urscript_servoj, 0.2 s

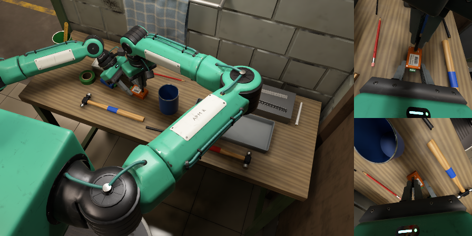R joints 85 28 -97 99 85 -82 -165, 567 -82 70, -1 0 -100, -83 55 0, 7. L joints 52 24 -64 89 86 -67 -50, 576 -35 17, -12 -66 -74, -99 17 0, 39. Torso joints 607. Base. Camera -38 -409 911, 51 16 -85, 31 -95 1
servoj([1.4892, 0.4948, -1.6894, 1.7335, 1.4754, -1.4288, -2.8743]) # right
rq_move(239) # right
servoj([0.9067, 0.4158, -1.1139, 1.5479, 1.5077, -1.1679, -0.8737]) # left
rq_move(165) # left
set_torso([0.607])
set_base([0.000, 0.000, 0.0000])

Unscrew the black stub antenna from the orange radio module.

servoj([1.5043, 0.4923, -1.6992, 1.7313, 1.4892, -1.4275, -2.9174]) # right
rq_move(255) # right
servoj([0.9108, 0.4169, -1.1127, 1.5545, 1.5107, -1.1728, -0.8742]) # left
rq_move(188) # left
set_torso([0.604])
set_base([0.000, 0.000, 0.0005])
